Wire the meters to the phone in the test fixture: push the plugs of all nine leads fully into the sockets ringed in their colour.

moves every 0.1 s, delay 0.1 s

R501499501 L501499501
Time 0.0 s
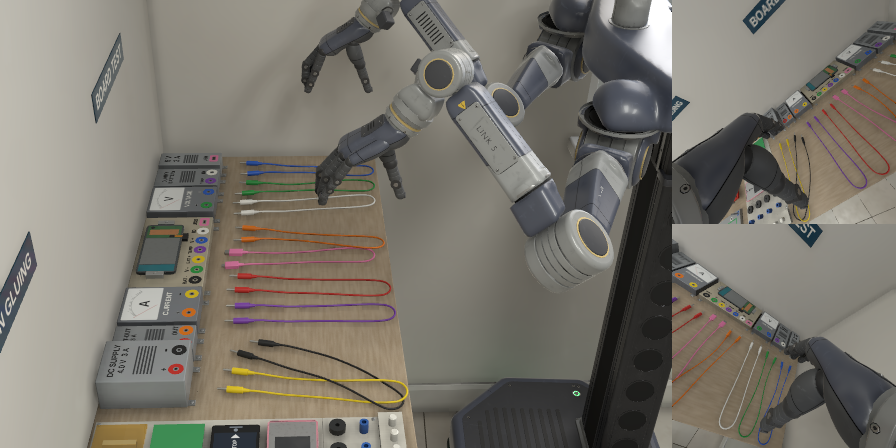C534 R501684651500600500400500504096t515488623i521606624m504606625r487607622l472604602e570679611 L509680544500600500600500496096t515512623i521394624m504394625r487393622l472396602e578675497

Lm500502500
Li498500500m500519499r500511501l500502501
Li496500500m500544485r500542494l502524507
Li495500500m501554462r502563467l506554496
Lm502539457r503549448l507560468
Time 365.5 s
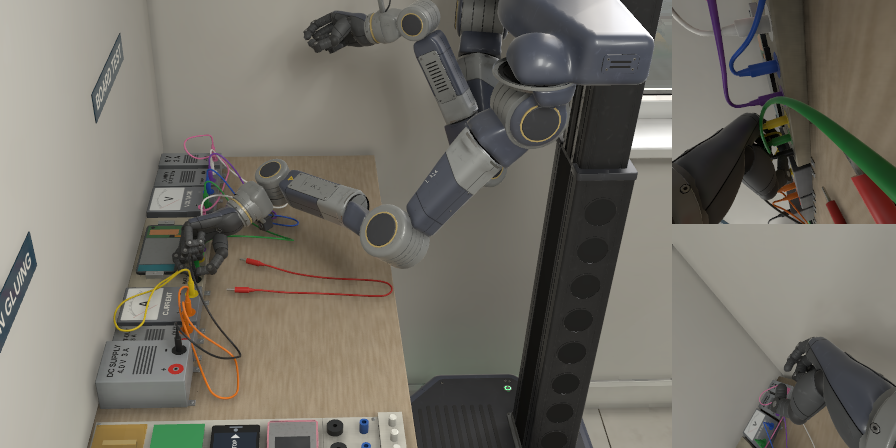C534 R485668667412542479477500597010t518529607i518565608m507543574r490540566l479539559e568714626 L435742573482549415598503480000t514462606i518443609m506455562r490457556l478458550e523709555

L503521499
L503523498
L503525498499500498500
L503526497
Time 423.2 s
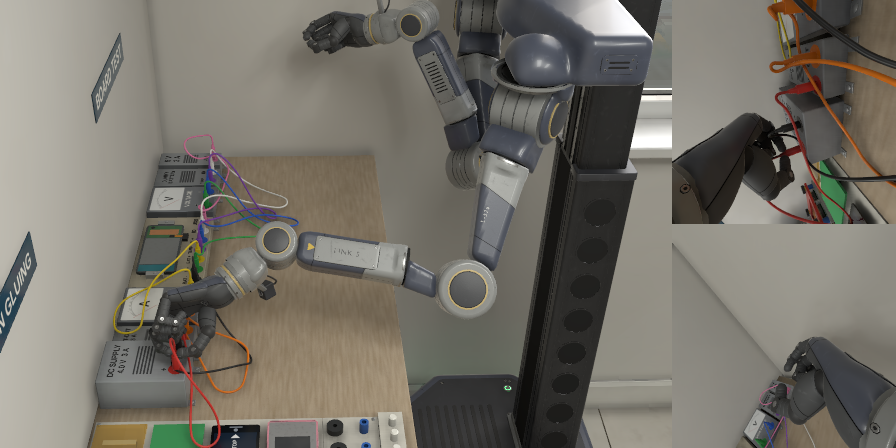C534 R484668666412542479477500597010t518529607i518565608m507543574r490540566l479539559e568715626 L436729504475550417596500471000t518465606i519444608m506457574r490460566l479461559e549713526

Lt500497499m500500497r500500497
Lm500500497l500500498
Lm500500497r500499498l500499498
Li500505497m500500497r500499498
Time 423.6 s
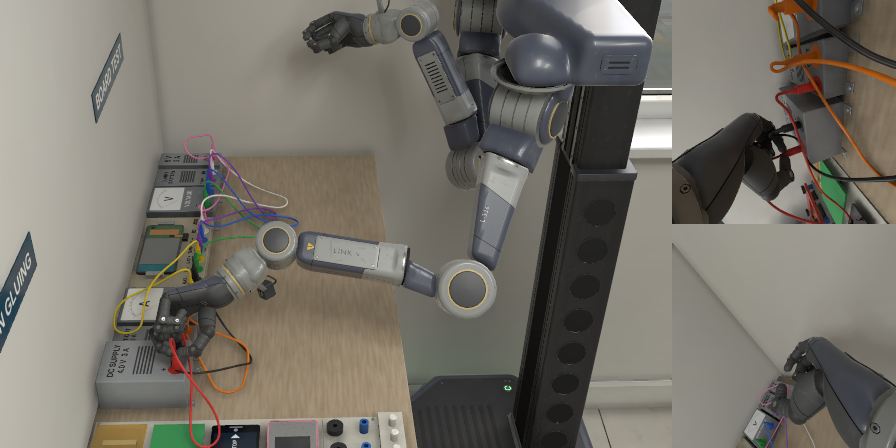C534 R484668666412542479477500597010t518529607i518565608m507543574r490540566l479539559e568715626 L436729504475550417596500471000t518464606i519444608m506457570r490460562l479460556e549713526

Lt501496498i501506497
L501500501t500495498i501507497
L501501502498500499500m500500501
L502504502t501494497i502508496
L503508502t501493496
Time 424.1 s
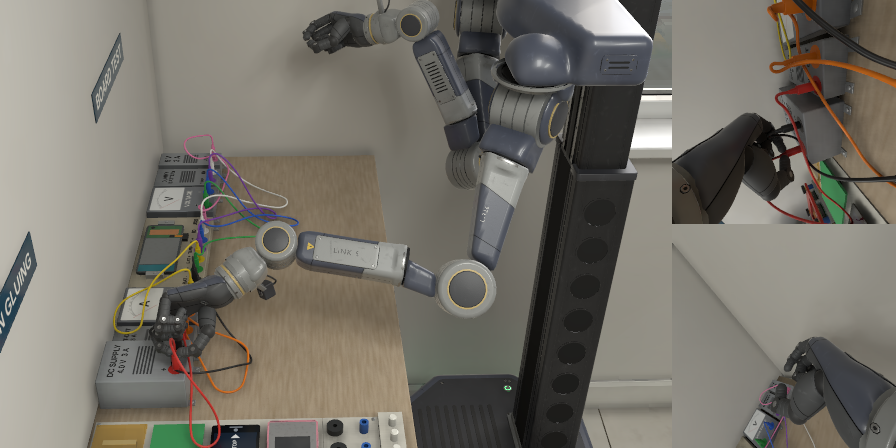C534 R484668666412542479477500597010t518529607i518565608m507543574r490540566l479539559e568714626 L436729504476549416596499471000t517464606i519445608m506457568r490459561l479459555e549713526

L503511501t501492496i501509495
L503514500
L503515500t505492496i502511493
L503518500
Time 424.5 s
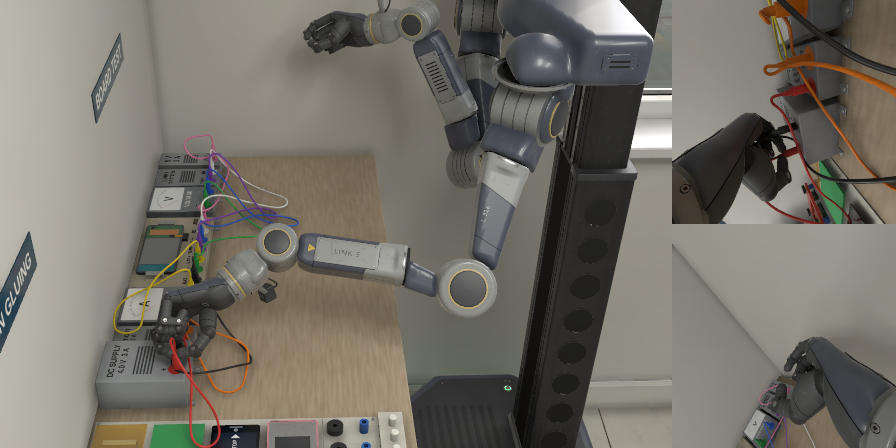C534 R484668667412542479477500597010t518529607i518565608m507543574r490540566l479539559e568715626 L436731504475548416596499471000t513464605i518444609m506457568r490459561l479459555e549714527

L503519500t506491496i503512493
L502515499
L503509499t503489495i503514492m500500499
L503508498
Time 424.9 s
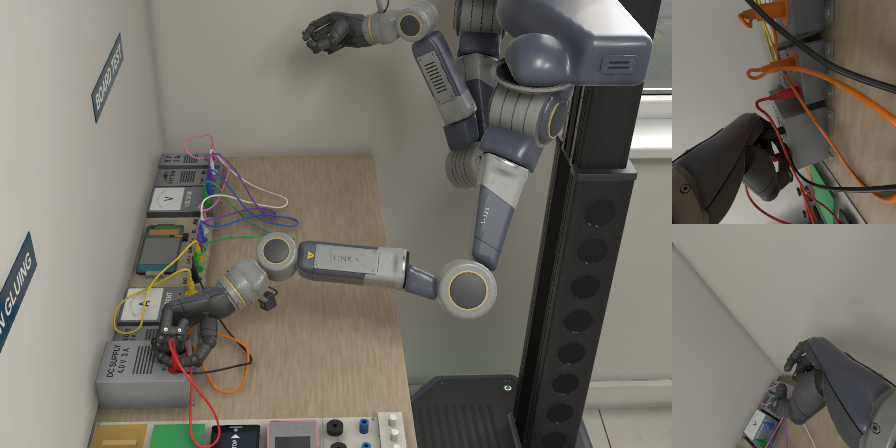C534 R484669666412542479477500597010t518529607i518565608m507543574r490540566l479539559e568715626 L436735504475548416596499471000t516464605i518444609m506457568r490459561l479459555e550715528

L503507498t503488494i503515491r500499499l500500499
L504507498
L505507500t503487493i503516490m500499499
L505508501
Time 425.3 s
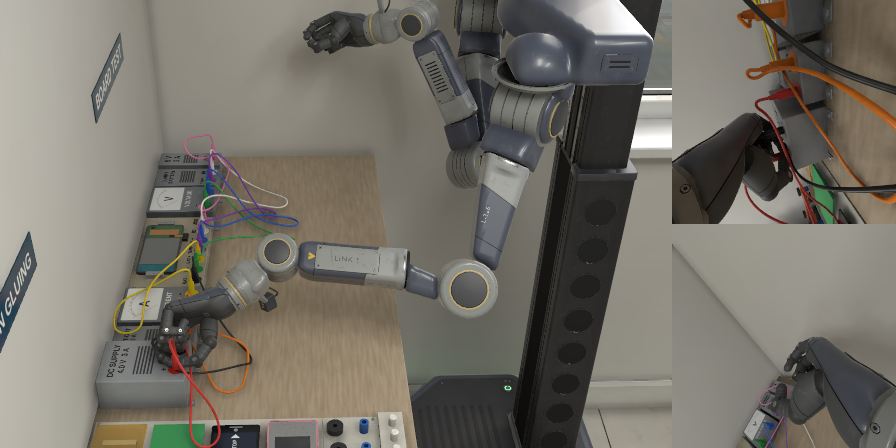C534 R484669667412542479477500597010t518529607i518565608m507543574r490540566l479539559e568715626 L436735504475548416596500471000t516464605i519443609m506457568r490459560l478459554e550715528

L504508502t503486492i503518488r499500499
L503507502
L502507501t504485491i504519487m500500499l500500499
L501507500
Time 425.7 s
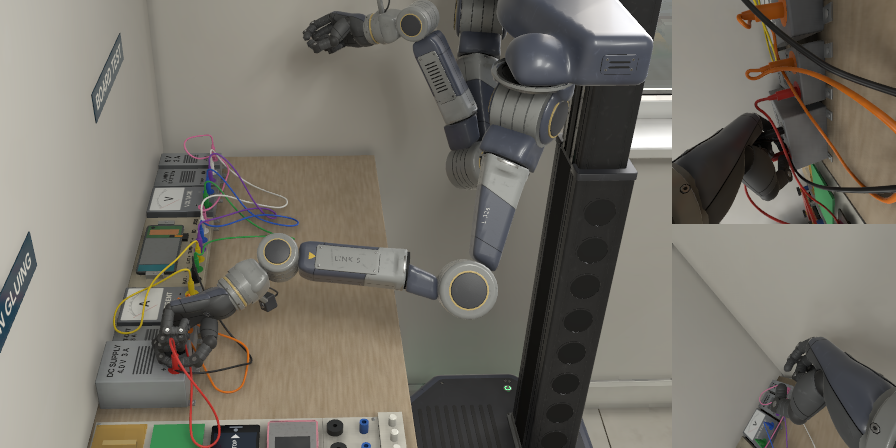C534 R484668666412542479477500597010t518529607i518565608m507543574r490540566l479539559e568715626 L436735504475548416596500471000t516463605i518443609m506456566r490459559l478459554e550715529

L502507500t504484491i504520487m500500499r500499499
L503506499
L502498500t505483490i505521486m500500499
L501489500t505482489i505521485r500500499l501499499
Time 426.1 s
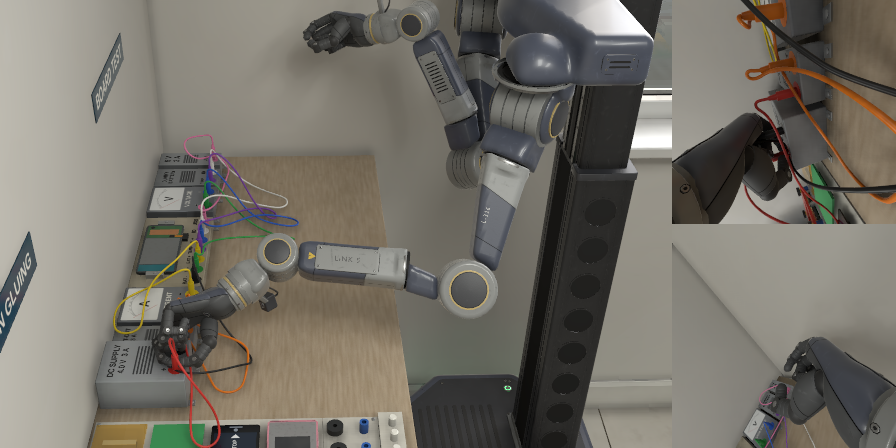C534 R484669666412542479477500597010t518529607i518565608m507543574r490540566l479539559e568715626 L436735505475549416596499471000t515463605i518443609m506456565r490458558l478459553e550715528

L500487500t504481488i505522484
L501489501t503480487i505522483m500500499
hold
hold
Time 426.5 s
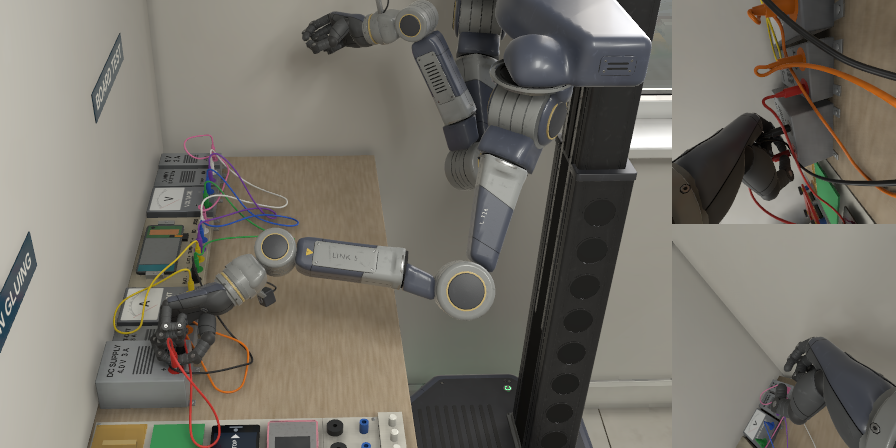C534 R484668666412542479477500597010t518529607i518565608m507543574r490540566l479539559e568714626 L436732504476549416596499471000t517464606i519444609m506456564r490458558l479459552e549714528

Lt503478485i505523482m500499499r500499499l500500499
hold
hold
Lt505476484i506524481r500500499
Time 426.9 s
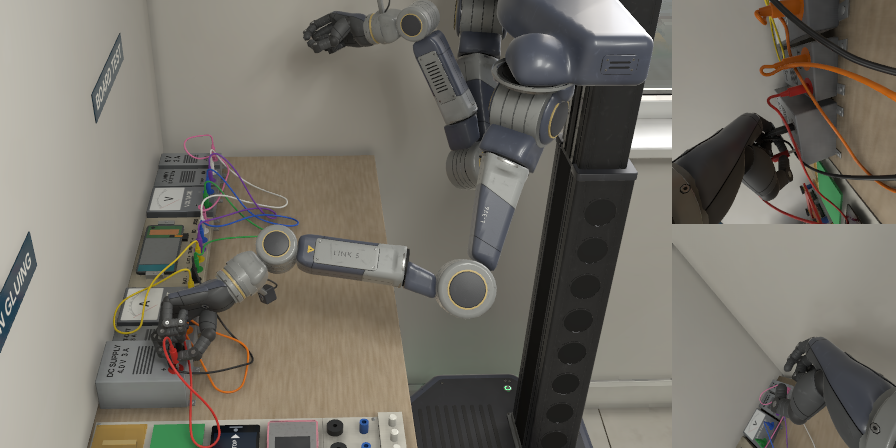C534 R484668666412542479477500597010t518529607i518565608m507543574r490540566l479539559e568714626 L436732504476549416596499471000t516464606i519445609m506455563r490457557l478459551e549714528

hold
hold
hold
hold
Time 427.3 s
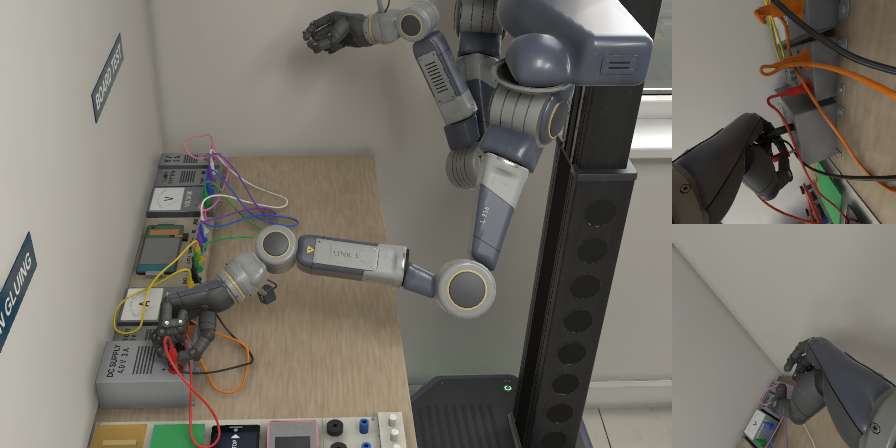C534 R484668666412542479477500597010t518529607i518565608m507543574r490540566l479539559e568714626 L436732504476549416596499471000t516464606i518445609m506455563r490457556l478459551e549714527

hold
hold
L501497501e498497496
L501493501
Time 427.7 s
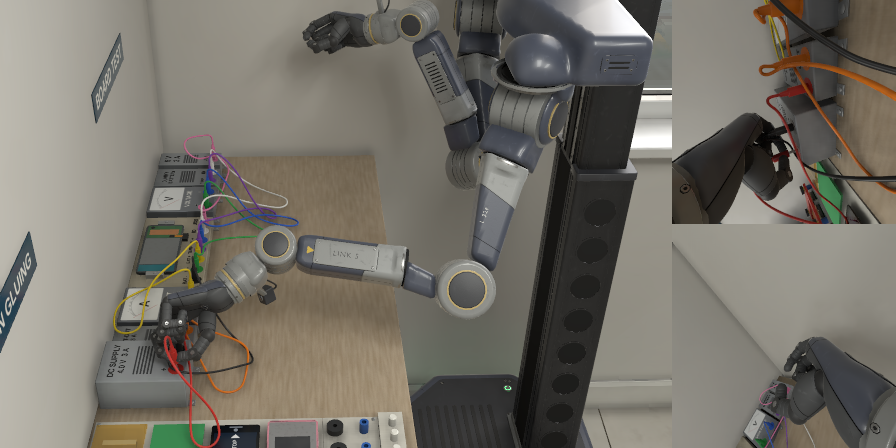C534 R484668666412542479477500597010t518529607i518565608m507543574r490540566l479539559e568714626 L436732504476549416596499471000t516463606i518445610m506455563r490457556l478459551e549714527

L501490501t505478485i506523482m500500499r500499499
L501489502t504482489i505519486m500500498l500499499
L501488501t503486492i504515490r500499498
L501485501t502488493i503513491
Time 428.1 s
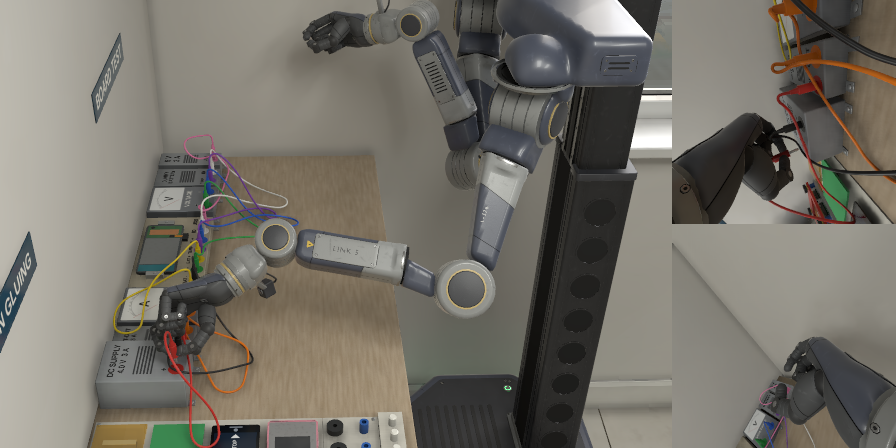C534 R484668666412542479477500597010t518529607i518565608m507543574r490540566l479539559e568714626 L436728504476549416596499471000t517464607i518445609m506455562r490457555l478458550e549713526

L500480501r499500500
L499477500m500500501r500500501
L495476498
L492478497
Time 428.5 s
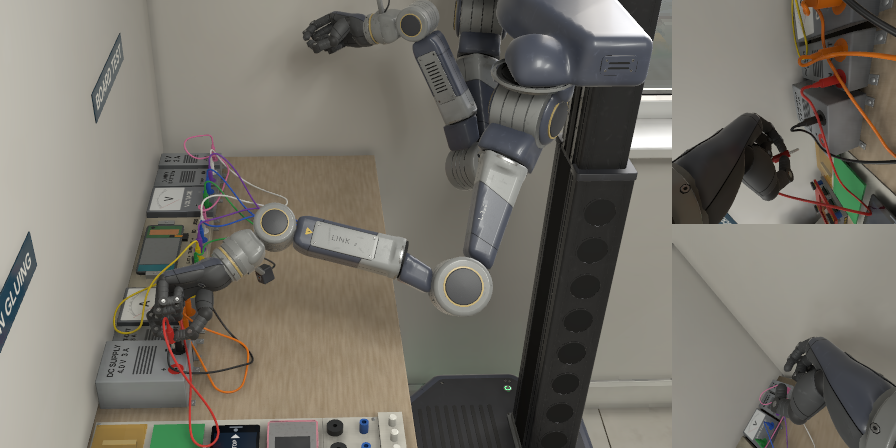C534 R484668666412542479477500597010t518529607i518565608m507543574r490540566l479539559e568714626 L435720504476549416596499471000t517464607i518445609m506455562r490456555l478458550e547710524

L492485498
L495491499
hold
L501498500
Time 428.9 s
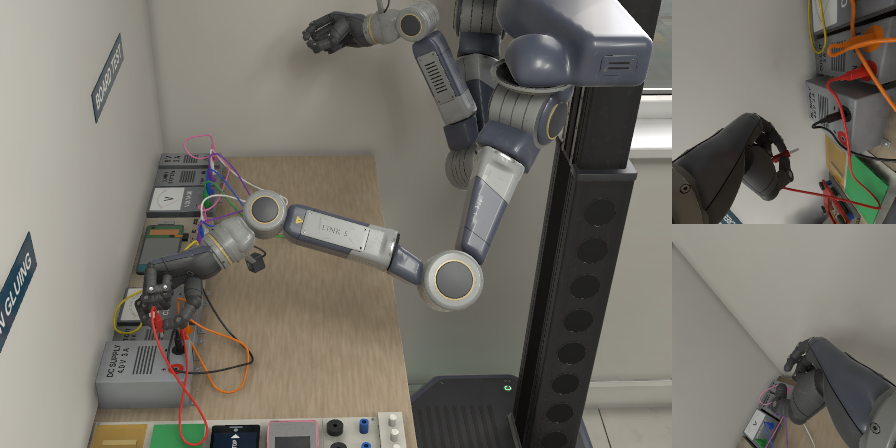C534 R484669666412542479477500597010t518529607i518565608m507543574r490540566l479539559e568714626 L432714503476549416596498471000t517464607i518445609m506455562r490456556l478458550e542706522

hold
hold
hold
hold
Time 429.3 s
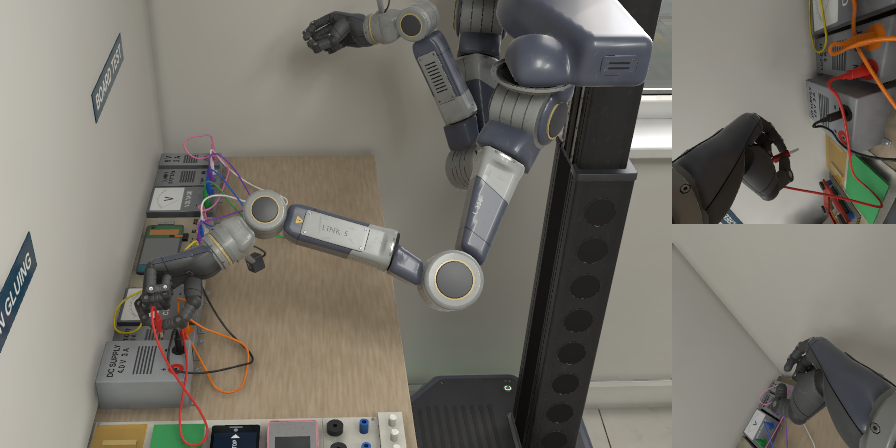C534 R484668666412542479477500597010t518529607i518565608m507543574r490540566l479539559e568714626 L432714503476549416596499471000t517464607i518445609m506455562r490456556l478458550e542706522

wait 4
L506509504498501499500t502488493i503512492l500501501
L511518507497502498500t501489494i502511493
L513522508497502498500t501490495i502510494
L511520508497502499500t501491495e513509504
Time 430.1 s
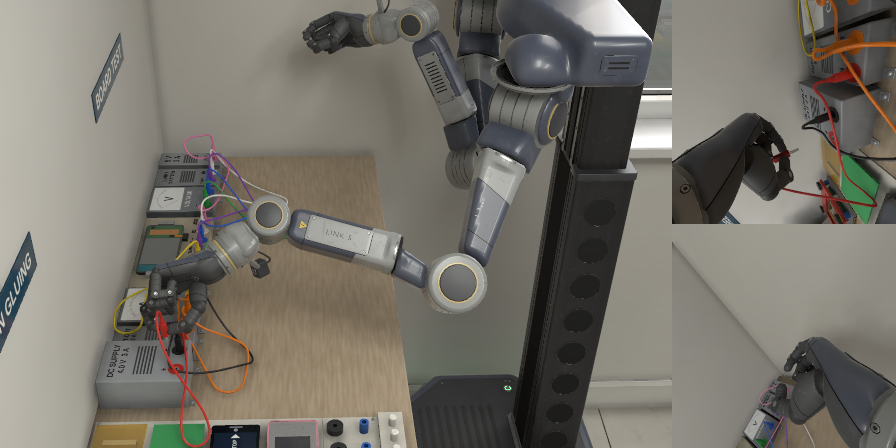C534 R484668666412542479477500597010t518529607i518565608m507543574r490540566l479539559e568714626 L435719504475547415595496470000t516464607i522445609m506455562r490456556l478458551e547710524

L507517505i498509495
L503514502
L501513501t502491496i502509495
L501510501t502492496
